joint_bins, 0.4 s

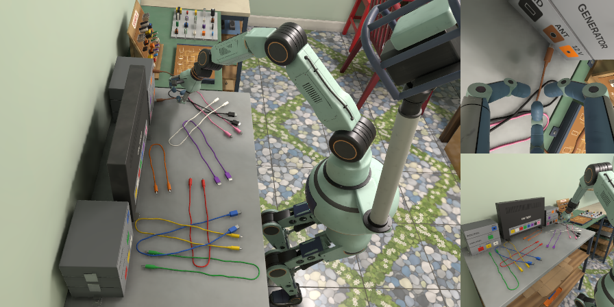R joints 37 35 87 39 21 14, 547 -389 45, 49 -21 -85, 6 -96 27, 22, tips 0 -19 132, 17 10 133, -17 9 133. Torso joints 171. Base. Camera 481 931 1123, -9 -68 -73, -100 4 9

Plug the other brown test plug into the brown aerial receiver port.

137 140 109 162 156 57 30 128 130 127 126 127 127 131 126 126 128 128 128 128
